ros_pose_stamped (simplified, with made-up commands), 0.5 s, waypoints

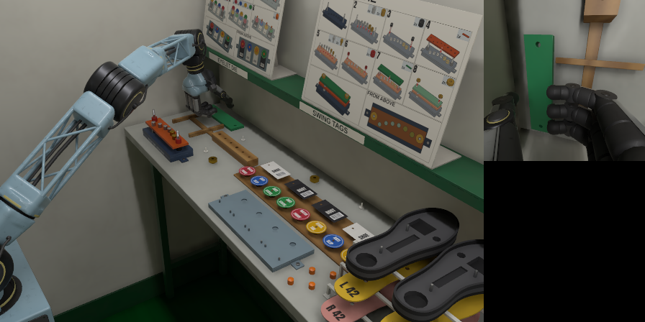R 900 372 30, 19 -1 -98, -98 4 -19, 57, tips 0 -96 173, 30 -16 145, 0 -16 144, -30 -16 144. Base. Camera 68 -1015 783, 50 70 -51, 81 -58 -1
pose: {position: {x: 0.8995, y: 0.3715, z: 0.0298}, orientation: {x: -0.687, y: 0.720, z: -0.071, w: 0.067}}
gripper: {position: 0.0569}
thumb: {thumb_x: 0.0000, thumb_y: -0.0961, thumb_z: 0.1730}
index: {index_x: 0.0303, index_y: -0.0162, index_z: 0.1451}
middle: {middle_x: 0.0000, middle_y: -0.0160, middle_z: 0.1437}
ring: {ring_x: -0.0303, ring_y: -0.0159, ring_z: 0.1440}
base: {forward: 0.0000, left: 0.0000, turn_left: 0.000}

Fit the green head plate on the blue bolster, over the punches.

pose: {position: {x: 0.9100, y: 0.3711, z: 0.0305}, orientation: {x: -0.687, y: 0.720, z: -0.071, w: 0.067}}
gripper: {position: 0.0555}
thumb: {thumb_x: 0.0000, thumb_y: -0.0907, thumb_z: 0.1747}
index: {index_x: 0.0303, index_y: -0.0134, index_z: 0.1529}
middle: {middle_x: 0.0000, middle_y: -0.0140, middle_z: 0.1515}
ring: {ring_x: -0.0303, ring_y: -0.0139, ring_z: 0.1519}
